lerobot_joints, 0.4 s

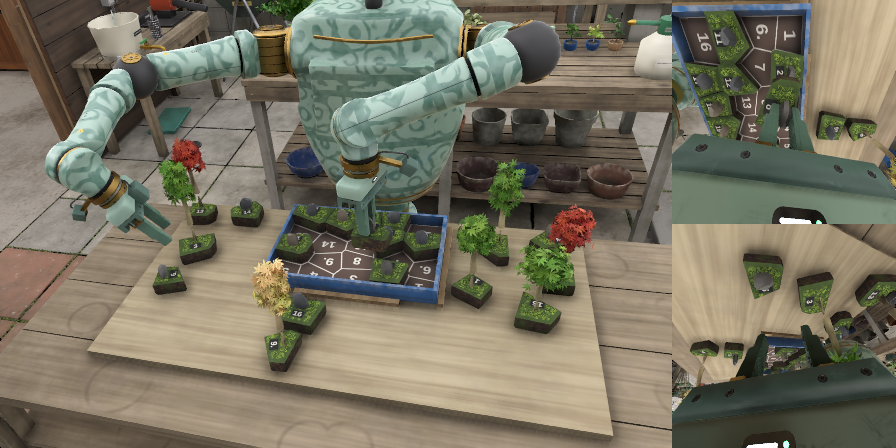R joints 105 55 -110 68 -88 111 32, 492 -363 151, -26 43 -86, -86 -51 0, 46. L joints 119 15 -114 100 -96 85 128, 441 43 166, 2 3 -100, 97 -25 1, 15. Torso joints 354. Base. Camera 1210 227 794, -75 -24 -62, -23 97 -9
{"right_j1.pos": 105.0, "right_j2.pos": 54.7, "right_j3.pos": -109.7, "right_j4.pos": 67.9, "right_j5.pos": -88.4, "right_j6.pos": 111.3, "right_j7.pos": 32.4, "right_grip.pos": 42, "left_j1.pos": 119.1, "left_j2.pos": 15.4, "left_j3.pos": -113.6, "left_j4.pos": 100.3, "left_j5.pos": -96.4, "left_j6.pos": 84.8, "left_j7.pos": 128.3, "left_grip.pos": 13, "t1.pos": 353.8, "forward.pos": 0.0, "left.pos": 0.0, "turn_left.pos": 0.0}

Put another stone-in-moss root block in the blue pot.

{"right_j1.pos": 105.0, "right_j2.pos": 55.0, "right_j3.pos": -109.7, "right_j4.pos": 67.6, "right_j5.pos": -88.4, "right_j6.pos": 111.5, "right_j7.pos": 32.1, "right_grip.pos": 42, "left_j1.pos": 117.6, "left_j2.pos": 11.1, "left_j3.pos": -111.2, "left_j4.pos": 103.8, "left_j5.pos": -97.8, "left_j6.pos": 84.4, "left_j7.pos": 150.9, "left_grip.pos": 0, "t1.pos": 353.8, "forward.pos": -0.1, "left.pos": -0.2, "turn_left.pos": 0.0}
